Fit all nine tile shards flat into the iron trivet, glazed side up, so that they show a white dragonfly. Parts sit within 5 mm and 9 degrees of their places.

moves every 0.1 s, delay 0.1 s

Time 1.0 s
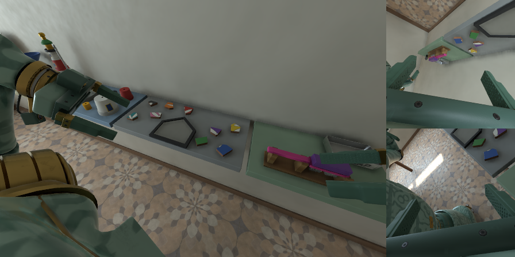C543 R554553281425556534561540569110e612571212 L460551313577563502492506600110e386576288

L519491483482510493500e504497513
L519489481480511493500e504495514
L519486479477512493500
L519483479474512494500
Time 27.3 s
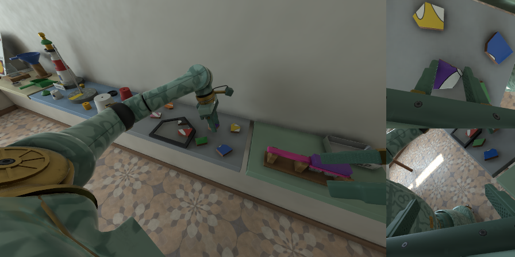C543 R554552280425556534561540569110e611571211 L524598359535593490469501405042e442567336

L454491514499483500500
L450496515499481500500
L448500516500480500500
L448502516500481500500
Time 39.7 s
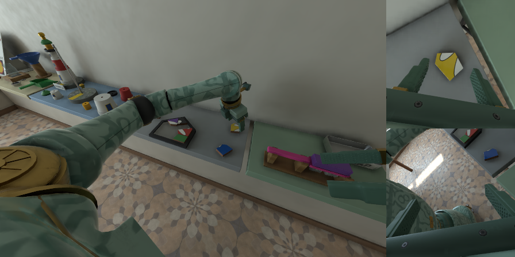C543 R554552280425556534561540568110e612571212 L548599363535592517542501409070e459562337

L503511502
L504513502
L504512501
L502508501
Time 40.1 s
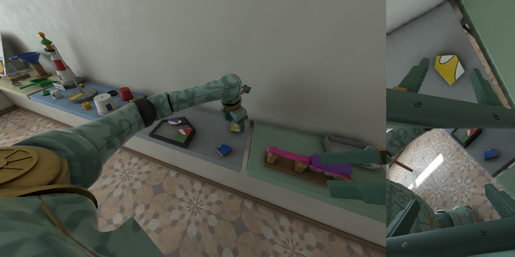C543 R554552280425556534561540568110e611571211 L549603364535592516541500409070e460563337

L501503500500500500479
L501500500
hold
hold
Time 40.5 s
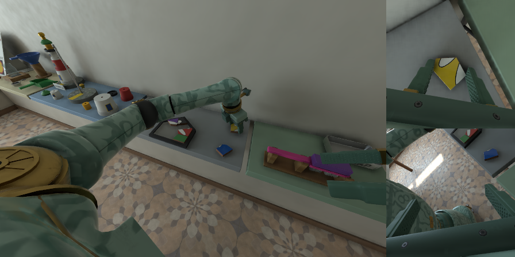C543 R554552280425556534561540568110e612571212 L550605364535592516541500409053e461565336

L500498499
L499493499500500500495
L498488500
L493483500
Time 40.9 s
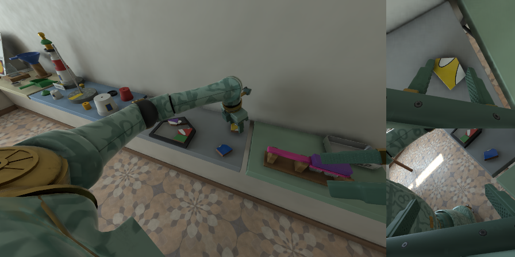C543 R554552280425556534561540568110e611571212 L550603364535592516541500409053e461564336

L484481500500501500500
L469483501500502500500
L455487502500503500500
L445491502500504500500
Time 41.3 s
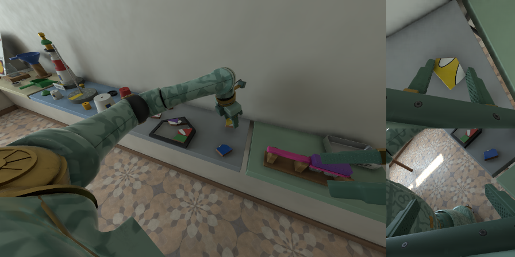C543 R554552280425556534561540569110e611571212 L541597365535592516539501408053e454561338

L440494502499504500500
L439497502499504500500
L439499503499504501500
L439500502500504501500
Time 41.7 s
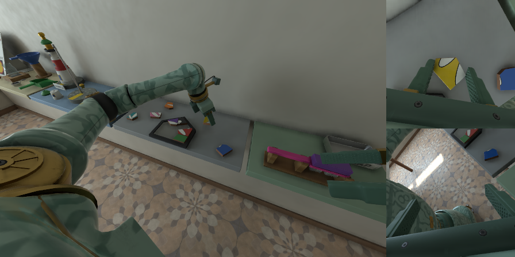C543 R554552280425556534561540569110e612571211 L516595366536592514534501406053e431559337

L438501502500504501500
L438502502499504500500
L439504502499504500500
L443506502500504500500
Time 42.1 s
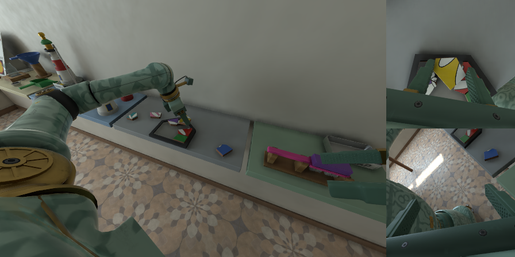C543 R554552280425556534561540569110e612571211 L488596367537592511528500404053e404549326

L449506502500504500500
L462506501
L476505501500501501500
L488503501
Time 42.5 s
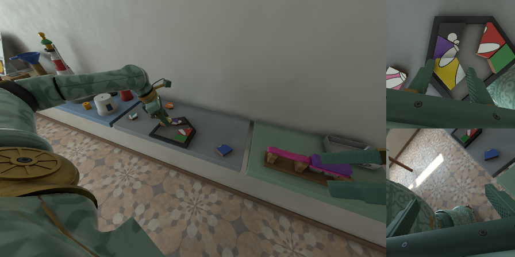C543 R554552280425556534561540569110e612571212 L472599368537592510525500403053e395541319

hold
hold
hold
L500501499
L500503498
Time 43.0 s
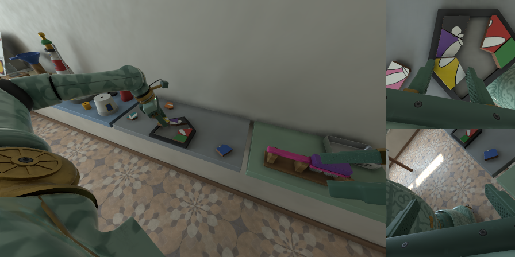C543 R554552280425556534561540568110e612571212 L470599369537593510525501403053e393540318

L500504498
L500505499
L500506500
L499506500
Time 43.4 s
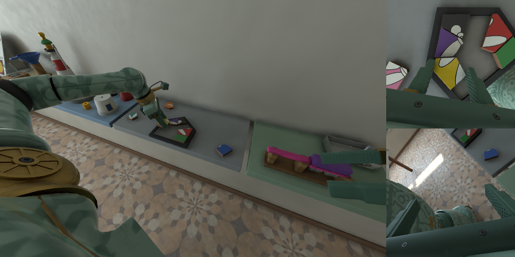C543 R554552280425556534561540568110e612571212 L470601368537592510525501403053e393540318

L499505500
L499504501
L500503501
L500502501
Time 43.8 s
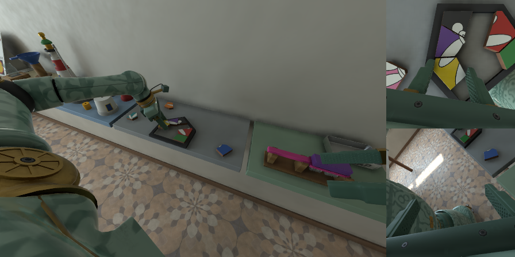C543 R554552280425556534561540568110e612571212 L470604369537592510525500403053e394541318

hold
hold
hold
L500500500499501500510
L500500500499501500506
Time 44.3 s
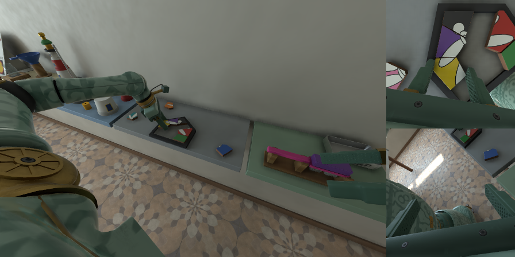C543 R554552280425556534561540569110e612571212 L470604369537592510524501403053e394541318

L500500500500500500500
hold
L500498500
L500493499
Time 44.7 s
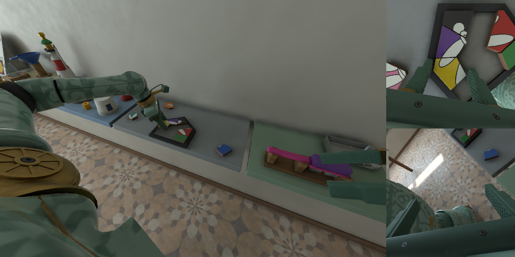C543 R554552280425556534561540568110e612571212 L470604369537593509524500403059e394541318

L503488498500502501500
L508485494500504502500
L518486488499509504506
L528489482498516508500
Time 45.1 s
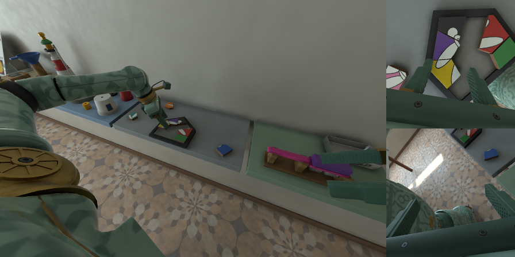C543 R554552280425556534561540569110e612571212 L474599366534594507518501402059e396543320

L537493477499521510500
L543495474500524512500
L545498472501525513500
L546499473502525512500
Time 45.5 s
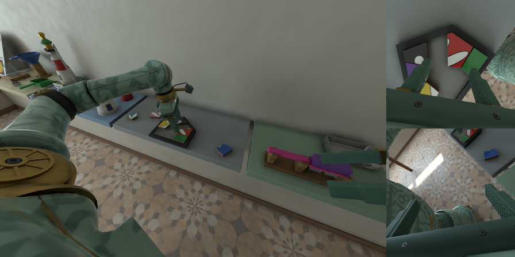C543 R554552280425557534561540568110e612571212 L488596357521598498489500401065e407552328

L545500474503525512500
L545501475504525512500
L546501475506525511500
L546502475507525510500
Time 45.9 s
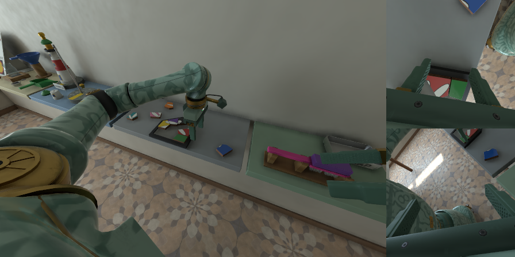C543 R554552280425557534561540568110e612571212 L508597346503600499454500411065e432557337

L544503476507524509500
L541504478507523508500
L534504482506519506500
L524504488505512504500
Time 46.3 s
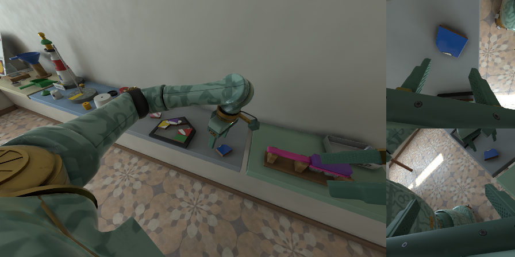C543 R554552280425557534561540568110e611571212 L527598336490599512424500435065e461556339

L513503493503506502500
L504501497501503500500
hold
hold
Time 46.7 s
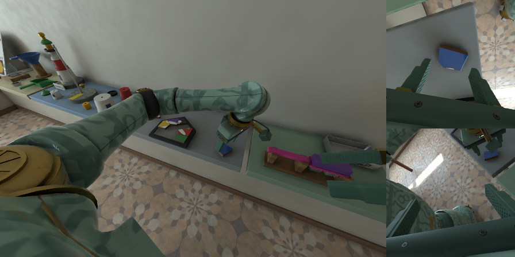C543 R554552280425556534561540568110e612571212 L530599334489598515420500439065e465556338

hold
L499505501
L498511502
L497515502
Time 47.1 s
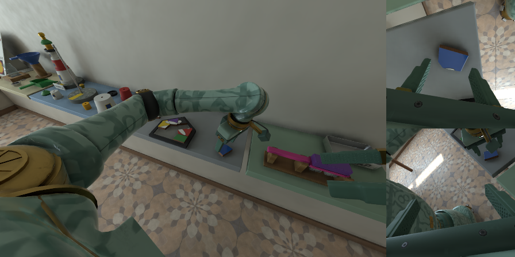C543 R554552280425556534561540569110e612571212 L530601334489598515420500439065e465557338

L497513502
L498509501
L499504500501500500479
hold
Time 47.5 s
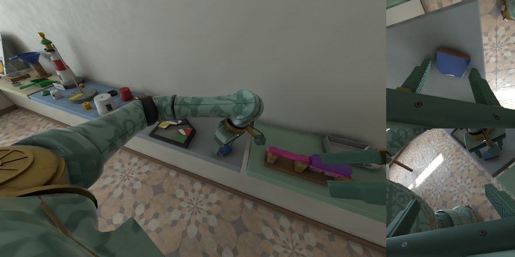C543 R554552280425556534561540568110e612571212 L529606335489598515421501439057e463562337

L500499499500500500500
hold
L500498500
L500493500500500500495
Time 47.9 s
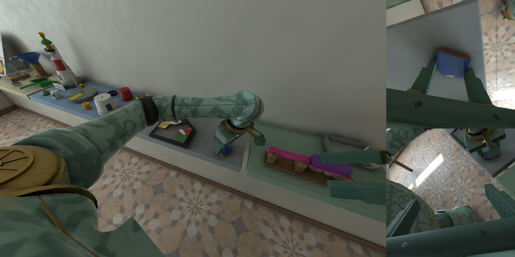C543 R554552280425556534561540568110e612571212 L529606335489598515421501439048e464561337

L498487500
L493483502500503500500
L485481505500507500500e485492504
L471483511500513500500e469497504
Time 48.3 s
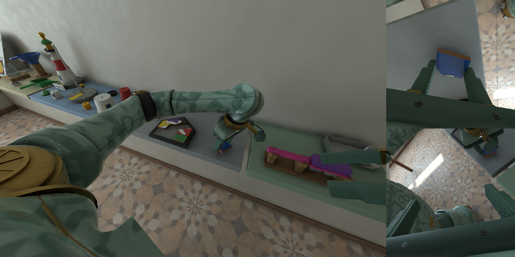C543 R554552280425556534561540569110e611571212 L528601336490598516419501442048e462558338

L458487516500519500500e455501503
L449491519500523500500e444506499
L444495521500524501500e440509493
L442498521500525501500e438510486
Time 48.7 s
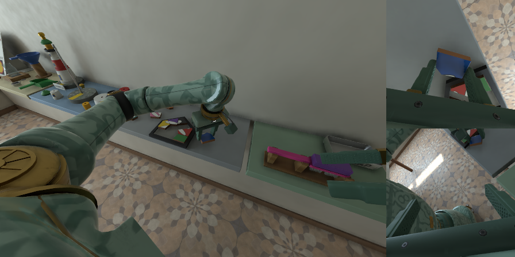C543 R554552280425556534561540568110e612571211 L510595343496598518406502467048e445559339

L442500521500526501500e439509481
L443502521500526501500
L444504521500525501500
L447506519500524501500
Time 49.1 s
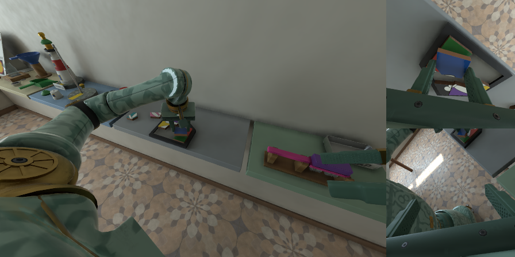C543 R554552280425556534561540568110e612571211 L483597353503598518400501508048e413562328

L452507517501522500500
L465506512501516500500
L479504508500511501500
L490502504
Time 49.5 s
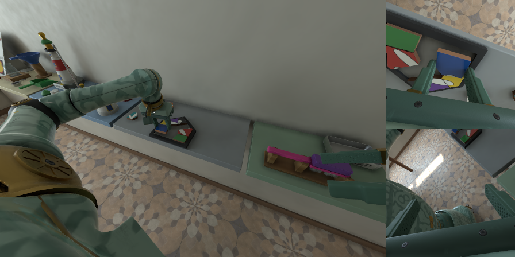C543 R554552280425556534561540569110e612571212 L468599359507598518405501532048e398553320

hold
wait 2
L500500499
hold
L499501499501500499500
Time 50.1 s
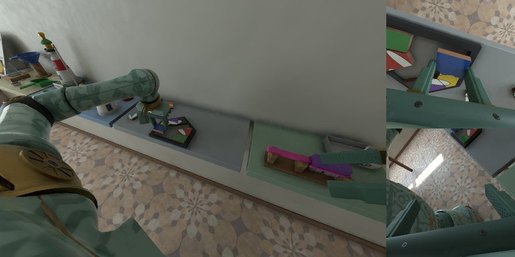C543 R554552280425556534561540568110e612571212 L467600360507598517406501533048e397552320

L499503499
L499504499
L500505500
L500506500e501507499
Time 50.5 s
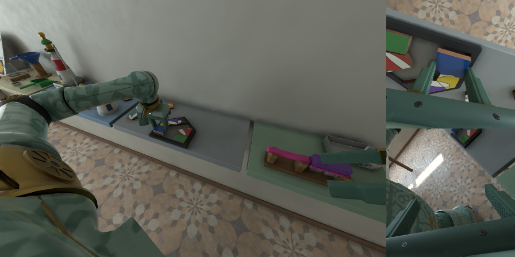C543 R554552280425556534561540568110e612571212 L467601359508598518406501533048e396551319

L500506499
L499505499
L499504500
L498503500
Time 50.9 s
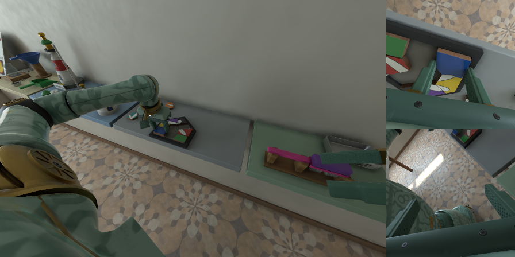C543 R554552280425556534561540568110e612571212 L467604360508598518406501533048e396553319

hold
hold
L500500500
hold
hold
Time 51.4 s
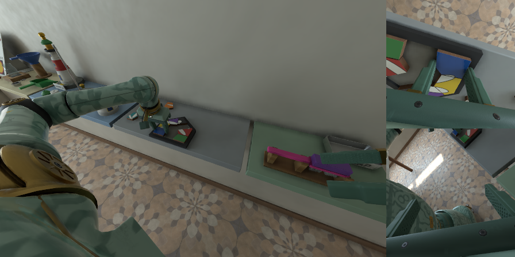C543 R554552280425556534561540568110e612571212 L466605360508598518406501533048e396553319

L500500500500500500510
L500500500500500500506
hold
hold
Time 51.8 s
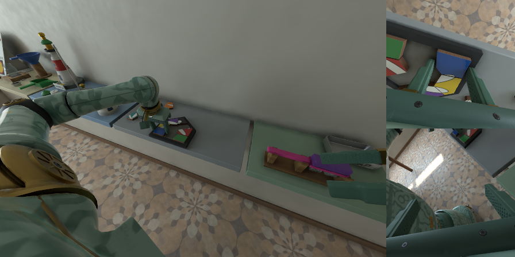C543 R554552280425556534561540568110e612571212 L466605360507598518406501533054e396553319

L500498499
L500493499
L500488503
L500486510501499499500
L501487521502497499507
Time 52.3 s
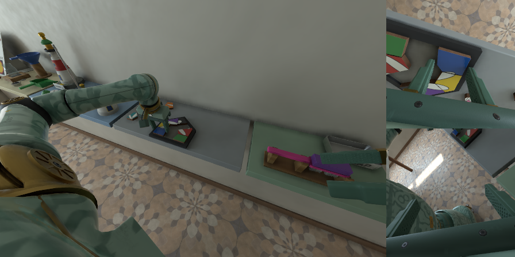C543 R554552280425556534561540568110e612571212 L466602360507598518406501533054e396552319

L501489534504495499500
L502492545505493499500
L502495552506492499500
L503498554507492499500
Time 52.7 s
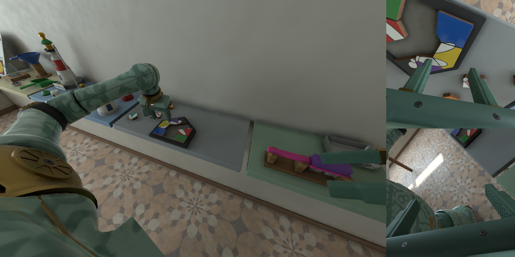C543 R554552280425557534561540568110e612571212 L467598373508597523404501527061e403559322

L503501555507492499500
L502502553507491499500
L501504550507492499500
L501505540506494500500
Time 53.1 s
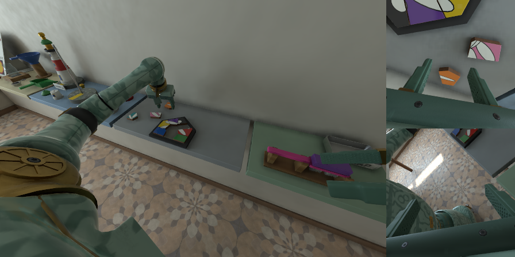C543 R554552280425557534561540568110e612571211 L468598399505594532401501514061e421568330

L501504527505496500500
L500502515503497500500
L499501506
hold
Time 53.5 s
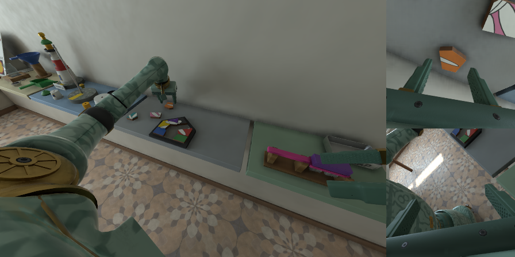C543 R554552280425557534561540568110e612571212 L469600409504593537400501508061e426568332

hold
L500499500501500500500
hold
hold
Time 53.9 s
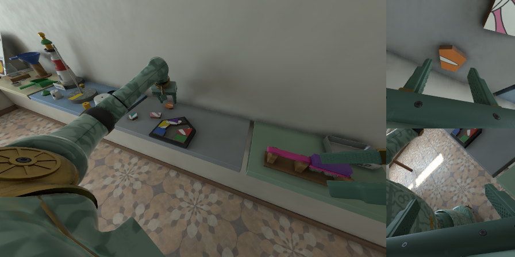C543 R554552280425556534561540568110e612571212 L469600410504593537400501508061e426568332

L499505502
L499510504
L500513505
L500512504
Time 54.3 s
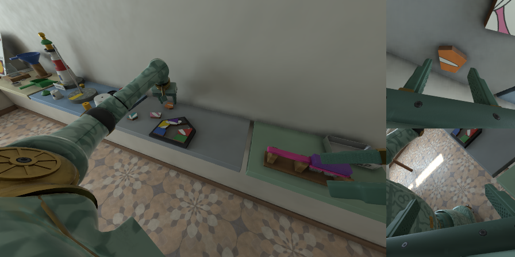C543 R554552280425556534561540568110e612571212 L469602411504593538400501508061e427569332

L500508503
L500503501500500500480
hold
hold
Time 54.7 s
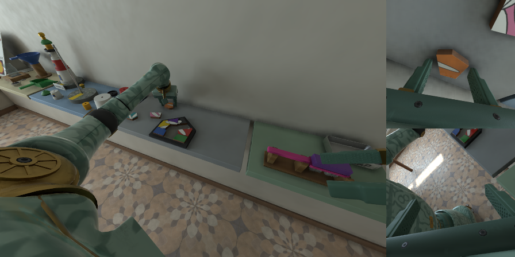C543 R554552280425556534561540568110e612571211 L469606412504593537400500508044e428570332

hold
L500498500
L500493500500500500495
L500487498500499500500
L500482492501495500500
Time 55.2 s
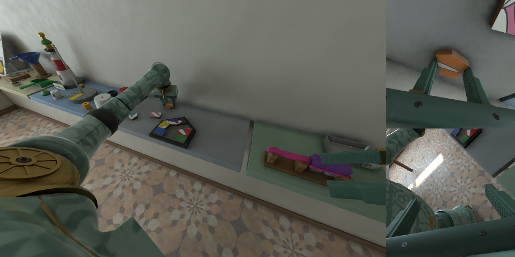C543 R554552280425556534561540568110e612571211 L469605412504593537400500508044e428570332

L502480483500488500500
L503482468500476500500
L505486454500466501500
L506491447499461501500
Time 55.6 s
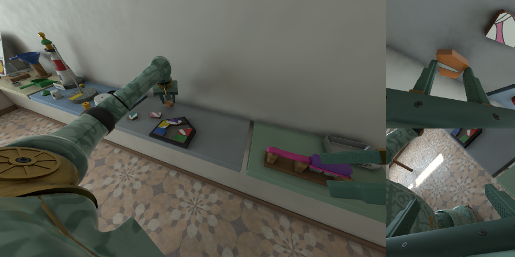C543 R554552280425556534561540568110e612571211 L470597405497592538401501490044e426568332

L507495446499460500500e495482505
L508499445499459500500e493466509
L507502442499457500500e496457511
L506505440498456500500e501460510
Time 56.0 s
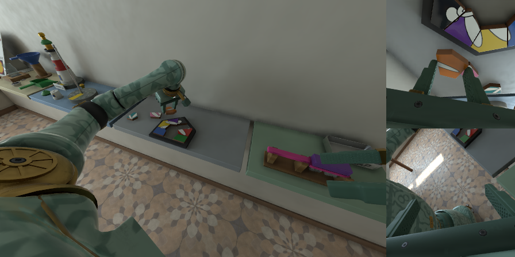C543 R555553280425556534561540569110e612571211 L474596379475592529427502432044e422557334

L506508440498457499500e505470508
L506508448498463500500e506478506
L505507463498474500500e505485504
L503504478499484500500
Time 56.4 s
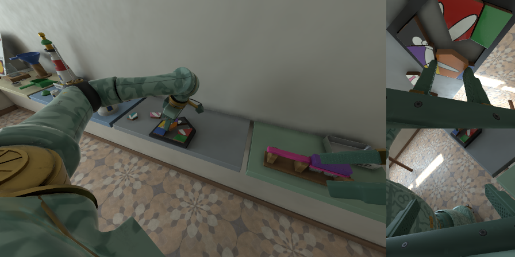C543 R554552280425556534561540568110e612571211 L476598357464593510474501403044e424547337

L501502490
hold
hold
L500501500
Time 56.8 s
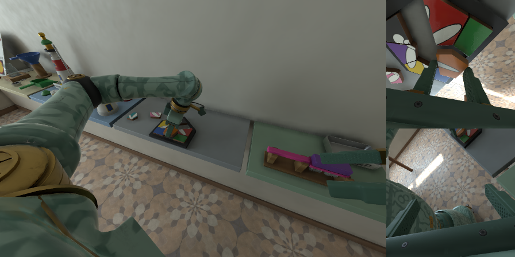C543 R554552280425556534561540568110e612571212 L476599353463593506483500401044e424546337

L500503500
L499504500
L499504500
L500505500
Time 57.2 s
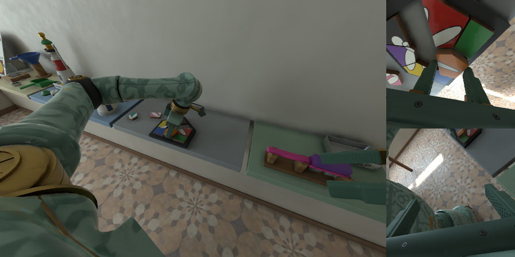C543 R554552280425556534561540568110e612571212 L476601353463593506483500401044e424547337

L500506499
L500506499
L500504499
L500502499
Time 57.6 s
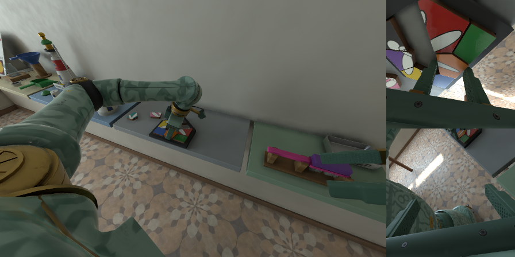C543 R555552280425556534561540568110e612571212 L476604353463593506483500401044e425548337

L500501499
hold
hold
L500500499500499500510
L500500499500499500506
